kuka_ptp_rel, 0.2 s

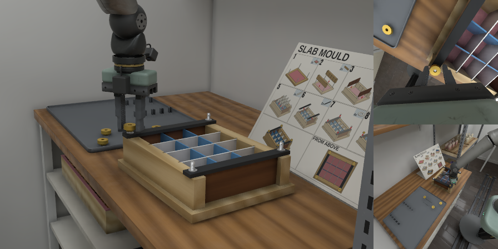R joints 21 31 31 117 -26 38 -12, 489 34 108, 0 0 -100, 63 -78 0, 34. Torso joints 584. Base. Camera 128 -878 400, 46 84 -29, 88 -48 2

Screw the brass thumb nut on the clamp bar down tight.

PTP_REL {A1 4.36, A2 1.55, A3 5.45, A4 0.08, A5 -4.71, A6 1.32, A7 -20.12}
